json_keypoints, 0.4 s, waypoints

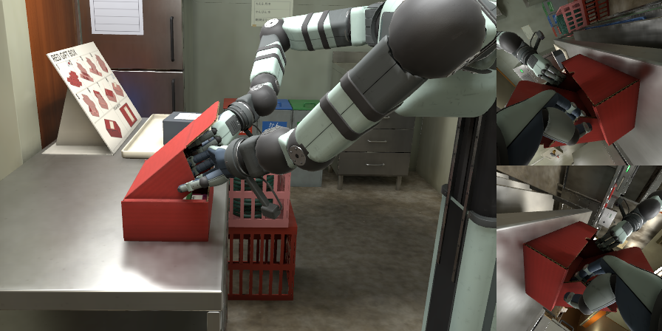R 516 -12 946, 88 1 -48, -2 100 -1, 15, tips 12 21 103, 17 49 105, 6 50 104, -10 50 102. L 515 185 948, 88 0 -47, -1 100 0, 0, tips 12 -29 103, 17 -38 104, 4 -39 104, -11 -39 102. Base. Camera 435 972 1244, -3 -95 -31, -100 3 2
{"right": {"points": [410.4, -13.1, 1002.8, 516.2, -29.2, 945.8, 515.5, 6.1, 945.5], "thumb": [12.4, 21.5, 103.5], "index": [17.3, 48.6, 105.5], "middle": [5.6, 50.1, 103.7], "ring": [-10.0, 50.0, 101.9]}, "left": {"points": [408.7, 184.2, 1004.1, 514.7, 194.5, 947.8, 514.8, 174.5, 947.9], "thumb": [12.5, -28.6, 102.9], "index": [17.0, -38.0, 103.7], "middle": [4.1, -38.7, 104.1], "ring": [-11.0, -39.3, 102.1]}, "base": [0.0, 0.0, 0.000]}

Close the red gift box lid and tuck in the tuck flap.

{"right": {"points": [406.7, -13.8, 1006.3, 512.6, -31.3, 949.2, 511.8, 7.1, 948.9], "thumb": [12.4, 24.3, 105.0], "index": [17.4, 54.3, 105.6], "middle": [3.2, 54.9, 105.5], "ring": [-10.0, 55.0, 101.9]}, "left": {"points": [408.9, 184.6, 1003.5, 514.7, 195.0, 947.0, 514.8, 175.0, 947.1], "thumb": [16.3, -56.4, 89.3], "index": [16.0, -23.1, 95.0], "middle": [4.2, -30.7, 99.3], "ring": [-9.9, -35.5, 100.1]}, "base": [-0.1, 0.1, 0.001]}
